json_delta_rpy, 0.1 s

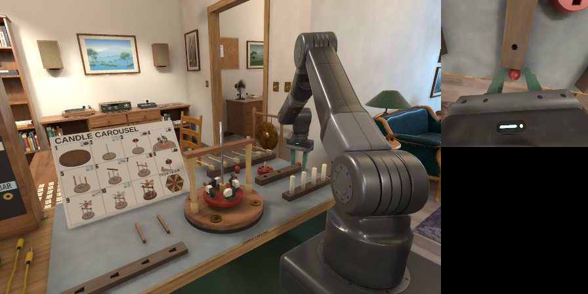R 550 -383 897, 0 0 -100, 96 27 0, 43. Base. Camera -129 443 1319, 82 -49 -31, -53 -85 -4

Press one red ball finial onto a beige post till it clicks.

{}
